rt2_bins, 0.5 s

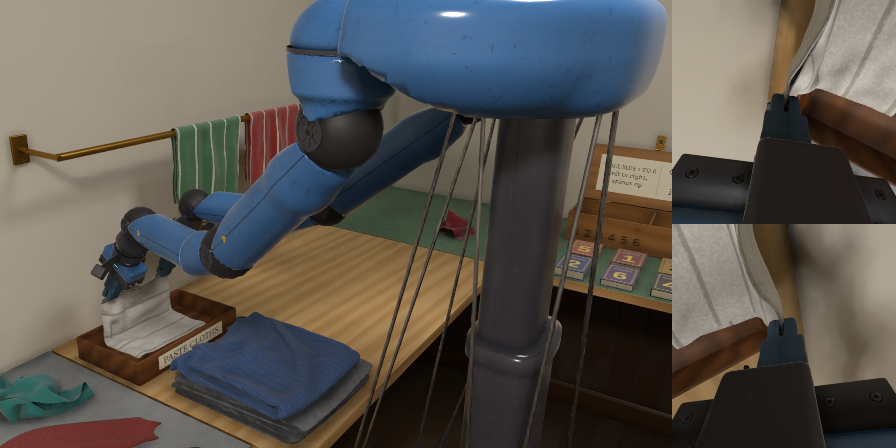R 768 -71 137, 53 1 -85, 85 0 53, 3. L 767 88 137, 54 1 -84, -84 0 -54, 3. Base. Camera -361 906 769, 51 -79 -33, -84 -55 2

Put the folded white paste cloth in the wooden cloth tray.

0 99 125 105 128 140 128 255 99 126 105 128 141 130 240 128 128 128
